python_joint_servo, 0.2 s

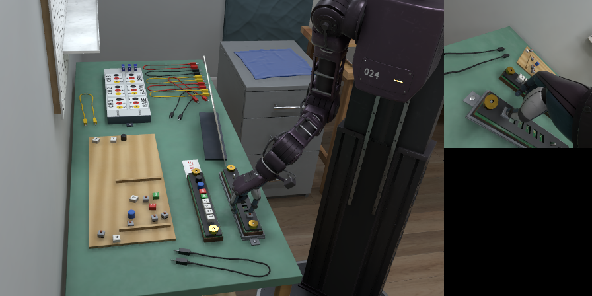R joints -23 3 -3 117 -28 -71 56, 312 -223 57, 0 0 -100, 67 -74 0, 17, tips 13 19 105, 13 61 106, 5 36 62, -9 34 55, -18 33 49. Torso joints 781. Base. Camera 1223 226 896, -73 -42 -54, -54 84 7
arm.servo_j([-0.402, 0.061, -0.058, 2.040, -0.489, -1.248, 0.981])
arm.gripper.move(0.017)
arm.move_thumb(0.013, 0.019, 0.105)
arm.move_index(0.013, 0.061, 0.106)
arm.move_middle(0.005, 0.036, 0.062)
arm.move_ring(-0.009, 0.034, 0.055)
arm.move_little(-0.018, 0.033, 0.049)
torso.move(0.781)
base.move(0.000, 0.000, 0.000)

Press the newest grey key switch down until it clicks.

arm.servo_j([-0.396, 0.063, -0.055, 2.031, -0.488, -1.244, 0.980])
arm.move_thumb(0.013, 0.018, 0.105)
arm.move_index(0.012, 0.061, 0.106)
